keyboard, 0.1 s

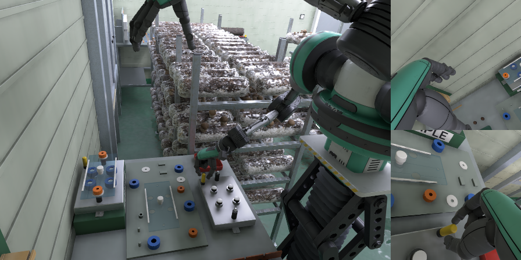R 73 645 809, -1 100 -1, -91 -1 41, 11, tips 15 28 124, 15 65 126, 7 43 70, -10 40 62, -21 39 58. L -58 115 578, 0 100 0, 98 0 22, 96, tips 15 12 123, 21 -106 124, 4 -106 125, -13 -107 122, -28 -104 102. Base. Camera 720, 3 48 87, 100 -6 0

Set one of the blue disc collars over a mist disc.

R> r3 middle -1 0 1 ring 0 0 1
